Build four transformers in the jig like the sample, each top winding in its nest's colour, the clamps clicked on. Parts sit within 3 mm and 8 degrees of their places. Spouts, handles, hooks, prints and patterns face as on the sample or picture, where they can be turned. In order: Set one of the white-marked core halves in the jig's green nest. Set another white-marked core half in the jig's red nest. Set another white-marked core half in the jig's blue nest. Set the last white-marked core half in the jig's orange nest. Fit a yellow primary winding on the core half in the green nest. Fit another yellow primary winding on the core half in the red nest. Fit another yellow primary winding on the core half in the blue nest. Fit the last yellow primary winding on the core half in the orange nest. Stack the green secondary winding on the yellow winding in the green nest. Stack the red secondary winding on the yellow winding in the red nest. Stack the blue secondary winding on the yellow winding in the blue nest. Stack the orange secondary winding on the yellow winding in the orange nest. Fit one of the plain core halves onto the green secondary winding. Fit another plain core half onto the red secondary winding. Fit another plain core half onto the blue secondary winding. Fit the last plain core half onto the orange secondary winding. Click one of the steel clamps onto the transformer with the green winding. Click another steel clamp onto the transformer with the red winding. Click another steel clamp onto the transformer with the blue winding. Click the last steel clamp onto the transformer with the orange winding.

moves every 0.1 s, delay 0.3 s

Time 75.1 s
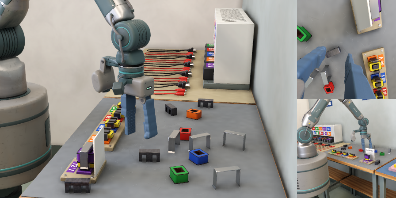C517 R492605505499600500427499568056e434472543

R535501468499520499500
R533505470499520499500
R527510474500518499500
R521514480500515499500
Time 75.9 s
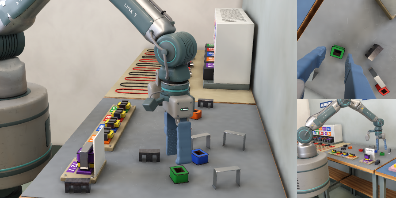C517 R518610482499600501471499596056e450494529

hold
R499498501500500500500
hold
hold
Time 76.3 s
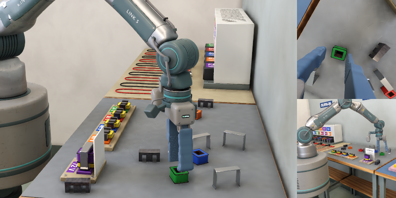C517 R518613482500600500472500596056e452497528

hold
R499507500500501500500
R499516500
R498520500
R498515500500500500491
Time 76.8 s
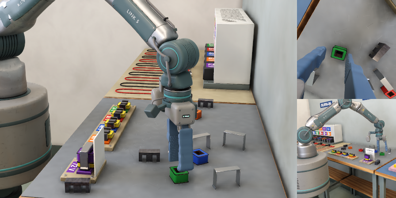C517 R518613482500600500472500596056e452497528

R499507499
R500502499
hold
hold
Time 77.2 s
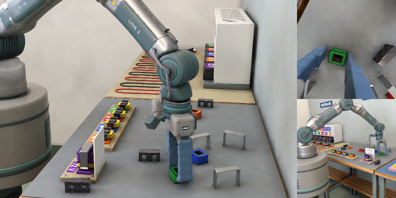C517 R518620481499600500473499596053e454501526

R499498500499500499489
hold
hold
hold
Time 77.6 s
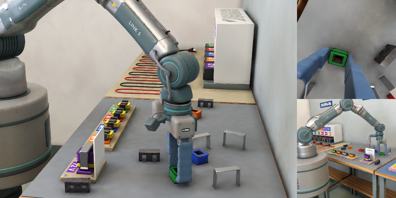C517 R518621481500600500473500596043e454501526

R498497501
R498489501500500500504
R498479503500499500500
R494468514500495500500
R489464528500490500500
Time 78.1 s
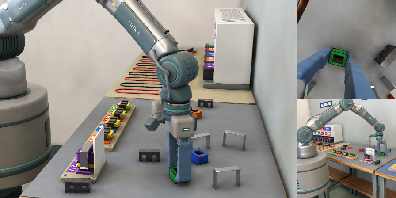C517 R518620481500600500473500596043e454501526

R484470543500486500500
R480481552500485501500
R479491556500484501500
R479496556501484501500
